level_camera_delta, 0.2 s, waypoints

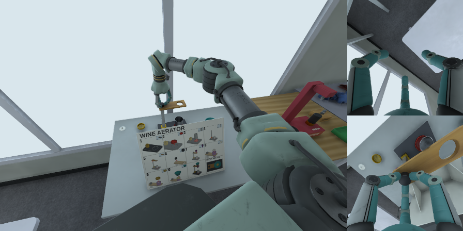R -65 474 589, 0 100 0, 64 0 -77, 22, tips 0 -19 145, 16 9 145, -17 10 145. L -664 411 77, 0 100 1, -7 1 -100, 81, tips 0 48 146, 42 -24 147, -42 -25 147. Base. Head -29 44. Camera 688, 0 69 72, 100 0 0

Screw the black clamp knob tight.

R500500500500567500485t500526484i468482475m532480475 L500500500500500500501t500500500i500500500m500500500 B500500500 E501500
